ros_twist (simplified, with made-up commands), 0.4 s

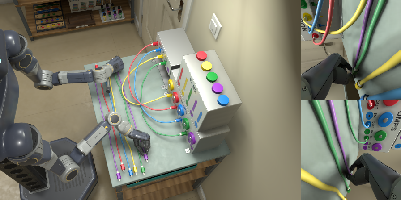R 523 -224 862, -1 -77 -64, 100 -2 0, 0, tips 15 38 124, 16 57 126, 7 46 63, -10 42 56, -22 41 51. L 512 332 862, -4 77 -64, -100 -5 -1, 0, tips 15 -38 125, 16 -58 126, 7 -43 72, -10 -40 64, -21 -39 58. Base. Camera 331 -653 2194, 20 46 -87, 95 -30 6

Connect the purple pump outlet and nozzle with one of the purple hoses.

right_twist: {linear: {x: -0.004, y: -0.001, z: 0.020}, angular: {x: 0.00, y: 0.00, z: 0.00}}
right_gripper: {position: 0.000}
right_thumb: {thumb_x: 0.000, thumb_y: 0.000, thumb_z: 0.000}
right_index: {index_x: 0.000, index_y: 0.000, index_z: 0.000}
right_middle: {middle_x: 0.000, middle_y: 0.000, middle_z: 0.000}
right_ring: {ring_x: 0.000, ring_y: 0.000, ring_z: 0.000}
right_little: {little_x: 0.000, little_y: 0.000, little_z: 0.000}
left_twist: {linear: {x: -0.002, y: 0.000, z: 0.019}, angular: {x: 0.00, y: 0.00, z: 0.00}}
left_gripper: {position: 0.000}
left_thumb: {thumb_x: 0.000, thumb_y: -0.004, thumb_z: -0.004}
left_index: {index_x: 0.000, index_y: 0.006, index_z: -0.003}
left_middle: {middle_x: 0.000, middle_y: 0.000, middle_z: -0.007}
left_ring: {ring_x: 0.000, ring_y: 0.000, ring_z: -0.006}
left_little: {little_x: -0.001, little_y: 0.000, little_z: -0.007}
cmd_vel: {linear: {x: 0.000, y: 0.000}, angular: {z: 0.000}}
